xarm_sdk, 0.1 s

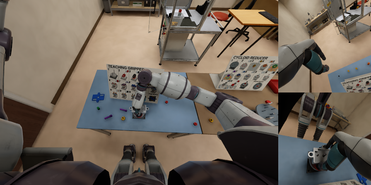R 335 0 101, -3 0 -100, -88 47 3, 42, tips 21 16 153, 21 99 155, 9 56 78. L 663 182 651, 0 0 -100, -100 0 0, 12, tips 22 -35 154, 23 -81 155, 9 -54 93. Base. Head 0 60. Camera 100 0 748, 50 0 -87, 0 -100 0
right.set_servo_cartesian([334.8, 0.1, 101.2, 178.2, -0.8, -118.3])
right.set_gripper_position(297)
right.move_thumb(21.2, 15.6, 153.3)
right.move_index(21.0, 99.1, 154.9)
right.move_middle(8.7, 56.0, 78.3)
left.set_servo_cartesian([663.1, 181.8, 650.6, 179.8, -0.1, -90.0])
left.set_gripper_position(88)
left.move_thumb(21.5, -34.9, 153.8)
left.move_index(23.0, -80.9, 154.7)
left.move_middle(8.5, -54.4, 93.0)
base.move(0.0, 0.0, 0.0)
head.move(0.0, 60.2)

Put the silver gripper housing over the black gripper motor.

right.set_servo_cartesian([334.8, 0.1, 99.9, 178.3, -0.7, -118.3])
right.set_gripper_position(189)
right.move_thumb(21.7, 35.2, 151.2)
right.move_index(24.0, 81.2, 152.8)
right.move_middle(8.7, 56.0, 78.2)
left.set_servo_cartesian([663.0, 181.8, 650.7, 179.8, -0.1, -90.0])
left.set_gripper_position(87)
left.move_thumb(21.6, -34.9, 153.8)
left.move_index(23.4, -81.4, 155.1)
left.move_middle(8.5, -54.3, 93.1)
base.move(0.1, -0.1, 0.0)
